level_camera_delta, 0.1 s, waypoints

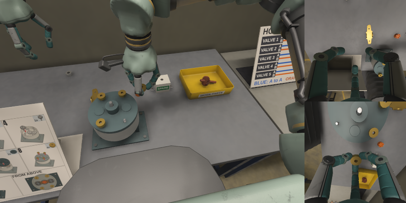R -32 343 320, 0 100 0, 11 0 99, 21, tips 0 -17 146, 17 9 146, -16 10 145. L -372 273 428, 0 100 0, 76 0 65, 59, tips 0 37 147, 33 -19 147, -32 -19 147. Camera 563, 0 79 61, 100 0 0

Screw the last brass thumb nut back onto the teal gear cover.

R466501449500428500486t500513493i482489489m516491490 L500500500500501500501i500500500m500500500
